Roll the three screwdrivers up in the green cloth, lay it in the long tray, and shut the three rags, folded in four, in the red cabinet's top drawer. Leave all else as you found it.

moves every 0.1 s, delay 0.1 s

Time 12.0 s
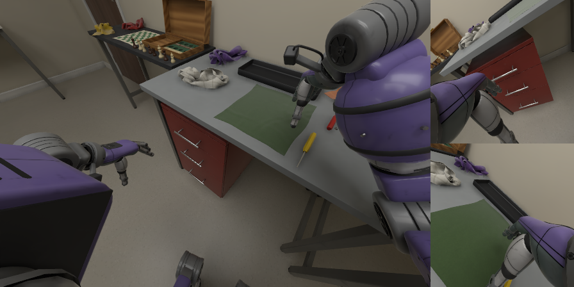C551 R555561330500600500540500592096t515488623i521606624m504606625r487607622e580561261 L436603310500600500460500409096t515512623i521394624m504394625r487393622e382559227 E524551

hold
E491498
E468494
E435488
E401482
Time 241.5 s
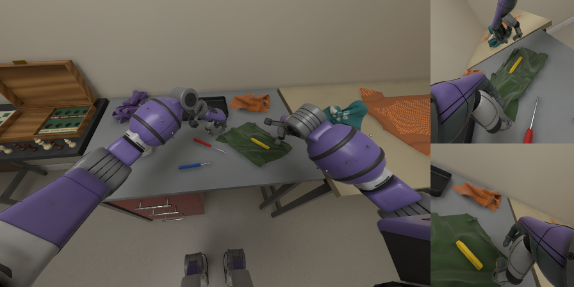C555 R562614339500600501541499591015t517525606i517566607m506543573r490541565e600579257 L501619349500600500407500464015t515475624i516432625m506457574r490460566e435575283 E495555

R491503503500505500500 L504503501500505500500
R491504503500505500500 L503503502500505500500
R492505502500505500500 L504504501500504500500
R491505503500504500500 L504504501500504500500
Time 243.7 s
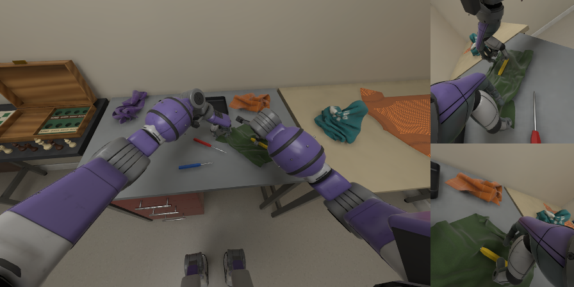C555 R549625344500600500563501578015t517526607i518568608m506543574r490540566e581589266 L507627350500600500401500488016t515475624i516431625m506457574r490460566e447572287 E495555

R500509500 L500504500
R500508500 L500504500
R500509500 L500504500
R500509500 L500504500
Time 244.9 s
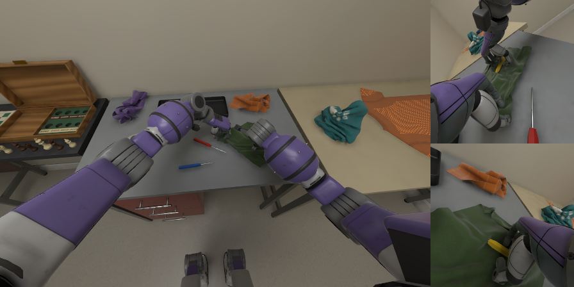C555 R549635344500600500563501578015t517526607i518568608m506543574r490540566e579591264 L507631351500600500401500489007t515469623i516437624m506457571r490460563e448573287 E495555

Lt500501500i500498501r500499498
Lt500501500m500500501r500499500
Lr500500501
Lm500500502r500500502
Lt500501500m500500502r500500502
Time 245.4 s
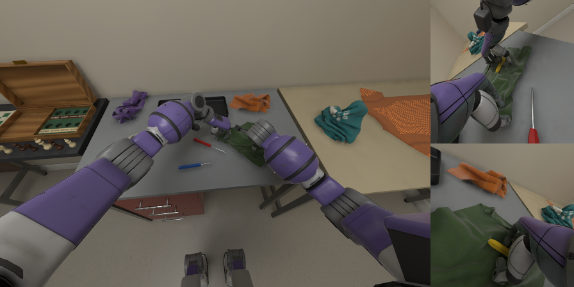C555 R549635344500600500563500578015t517526607i518568608m506543574r490540566e579591264 L507631351500600500401500489008t515469624i516436625m506457570r490459562e448572287 E495555

R500500501 Li499498500m500500502r500500502
Lm500500502
Lt500501501
Lr500500501
Li500499501m500500501
hold
Lt500496499i500505499
L499503499t501486496i502514496m500499498r500500498
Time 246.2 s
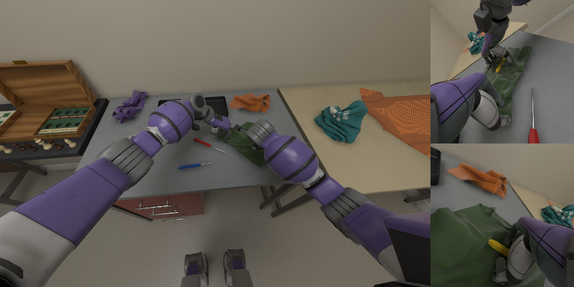C555 R549635344500600500563500578015t517526607i518568608m506543574r490540566e579591264 L507631351501600500401501489009t515470624i515434625m507457573r490459565e448572287 E495555

Lt502477492i504523492m500500497r500500497
Lt503477490i504521491m500500497
Lt502482492i503517492m500500497r500500497
Lm500500497r500500497
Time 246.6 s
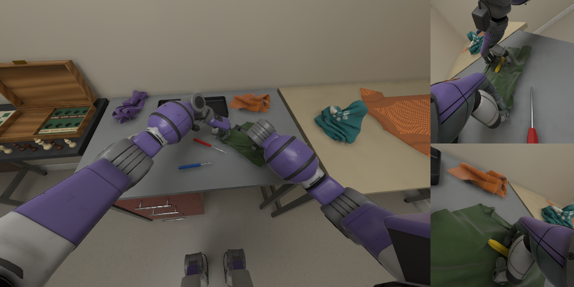C555 R549635344500600500563501578015t517526607i518568608m506543574r490540566e579591264 L506632350500600500401500489000t517459621i519445622m507457570r490459562e448573287 E495555

Lt501482492m500500497
Lt502481492i503518492m500500497r500499497
Lm500500497
Li502519492r500499498
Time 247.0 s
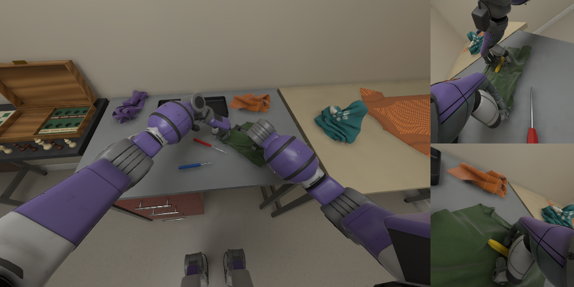C555 R549635344500600500563500578015t517526607i518568608m506543574r490540566e579591264 L507632350501600500401500489000t518459622i520445623m507457566r490459558e448573287 E495555

Lt500480491i499519491m500499498r500499498
Rt500501500i500499500 Li500520491
Rt500505500i500495500 Lt503479491m500499499
hold
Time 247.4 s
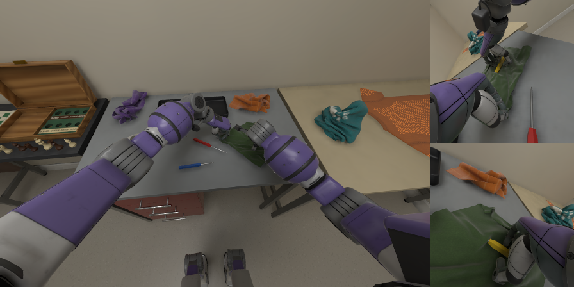C555 R549635344500600500563500578014t517526607i518567608m506543574r490540566e579591264 L507631350501600500401501489000t515459622i517446623m507456563r490457556e448573287 E495555

Ri500495500 Lt503478490i504520490
Rt500502500i500495500 Li504521490
Ri500495500 Lt503477490
Rt501502500i501495500
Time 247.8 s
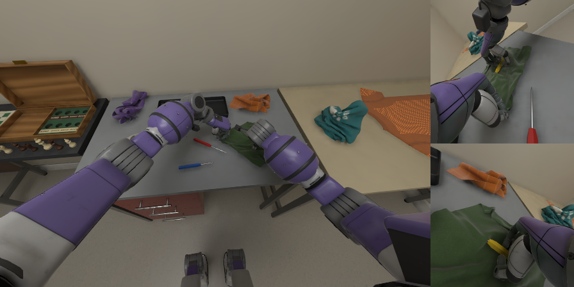C555 R549635344500600500563500578006t517531607i518561608m506543574r490540566e579591264 L507631350501600500401501489000t515459622i517446623m507455563r490457556e448573287 E495555

Rt500500499i500498499
Rt501503498i501496498m500500499r500500499 Li504522489
Rt500506497i501494497m500500497r500500497
hold
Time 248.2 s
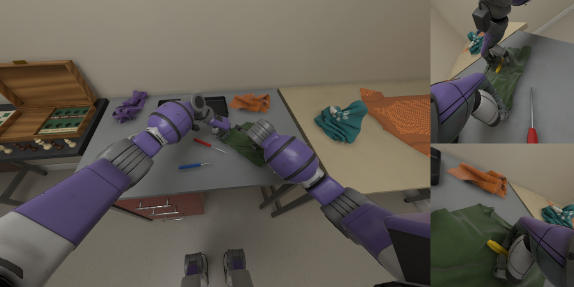C555 R549635344500600500563500578005t518531606i518559608m506543573r490541565e579591264 L506631350501600500401501489000t515459623i517446624m507455563r490457556e448573287 E495555

Rt500505498i501494497m500500497r500500497
Rm500500497r500500497
Rt501505498m500500497r500500497
Rm500500497r500500497
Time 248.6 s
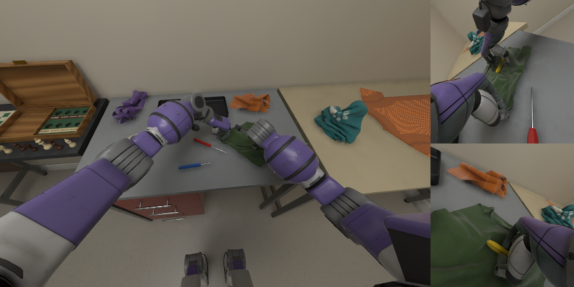C555 R549635344500600500563500578004t517533606i518559608m506543569r490541561e579591264 L506631351501600500401501489000t516459623i518446624m507455563r490457556e448573287 E495555

hold
R501499500m500500497r500501497 L499501500
R501497499e504497502 L496499501
R502494498i501494498m500500497 L494496502
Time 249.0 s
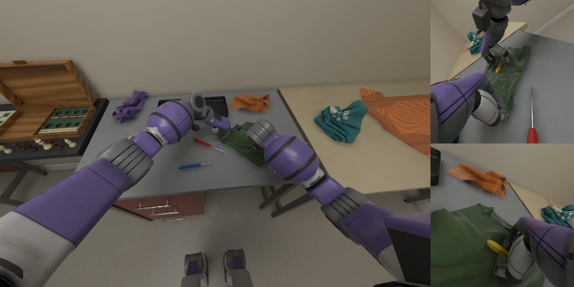C555 R549635344500600500563501578004t518533607i518559607m506544566r490541558e579591264 L506631350501600500401500489000t516459623i518446624m507455563r490457556e448573287 E495555

R503492498t500505497m500501498r500501499 L492494503
R504493497 L492494503
R504495497 L492496503
R505496497500499500500 L492497503
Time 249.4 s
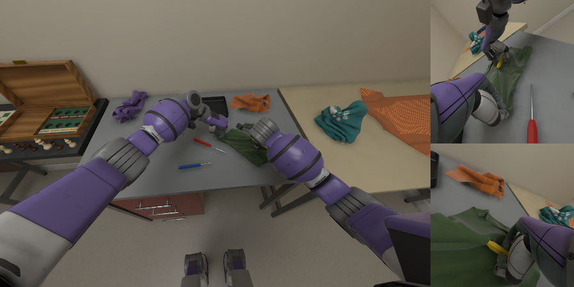C555 R550632343500600500563500578004t518533607i518558608m506544563r490542556e581590264 L503629352500600500401500489000t516459623i518446624m507455563r490457556e446572287 E495555

R506497496500498499500 L492497504
R506497496500497500500 L492497504
R506498496500497500500 L492498503
R507498496500497500500 L492499503
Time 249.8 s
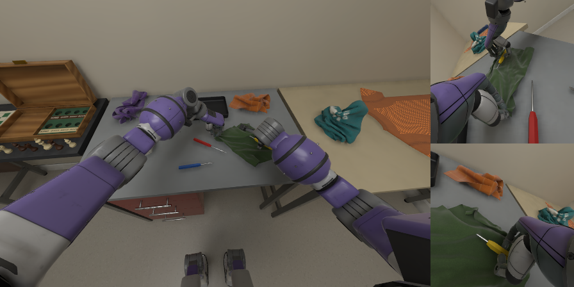C555 R552631341500600500560500580004t518533606i518558608m506544563r490542556e584589262 L499628353500600500401500489000t516459623i518446624m507455563r490457556e445571288 E495555

R508498495500497500500 L492499504
R508498494500498500500 L493498504
R509498494500498500500 L493498505
R509498495500497500500 L492499505
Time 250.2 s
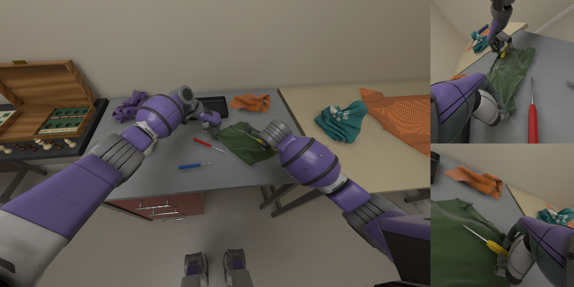C555 R556630339500600500557500582004t518533606i518558608m506544563r490542556e588588259 L496627355500600500401500489000t516459623i518446624m507455563r490457556e444570288 E495555

R510499494500497500500 L492499504
R511499494500498500500 L492499505
R512499493500498500500 L493499505
R512499493500498500500 L493499505
